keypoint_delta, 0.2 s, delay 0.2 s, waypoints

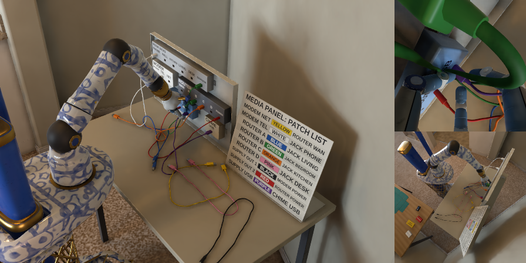R -66 1156 1679, 44 84 32, -62 54 -57, 23, tips 0 -17 146, 18 12 143, -16 11 144. Base. Camera 2030, 0 60 80, 100 0 0

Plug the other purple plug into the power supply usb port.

R485473490504496501499501496t500497501i498497503m499499503 B500500500
